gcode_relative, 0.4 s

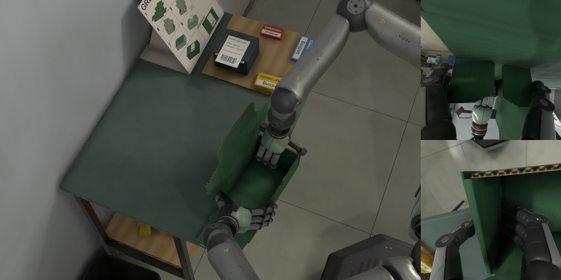R 523 -103 823, 6 -4 -100, 18 98 -3, 40, tips 0 -29 145, 23 27 146, 0 29 146, -23 29 146. L 537 92 838, -2 -76 -65, 100 -1 -1, 126, tips 0 85 139, 23 -78 144, 0 -80 143, -23 -80 143. Base. Camera 284 731 2371, 24 -45 -86, -92 -40 -5

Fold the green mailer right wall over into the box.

T1 G91 G1 X-0.2 Y-0.8 Z7.7 A0.7 B-8.2 C-0.5 S54.4
T1 M100 (index) 0.0 6.4 0.0
T1 M100 (middle) 0.0 -1.3 0.7
T1 M100 (ring) 0.0 -3.9 1.4
T2 G91 G1 X-0.1 Y0.3 Z0.0
